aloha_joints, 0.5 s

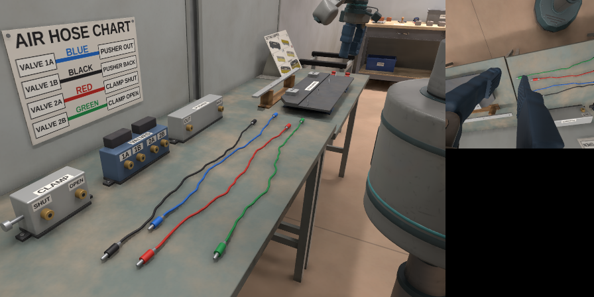R joints 36 39 96 6 41 -36, 520 -339 1137, 8 2 -100, 8 100 3, 36. Torso joints 412. Base. Camera -148 726 1346, 71 -56 -44, -62 -79 0
[0.633, 0.687, 1.681, 0.100, 0.717, -0.628, 0.40, 0.412, 0.000, 0.000, 0.000]

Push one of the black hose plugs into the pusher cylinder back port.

[0.524, 0.735, 1.795, 0.447, 0.373, -0.570, 0.27, 0.412, 0.000, 0.000, 0.000]
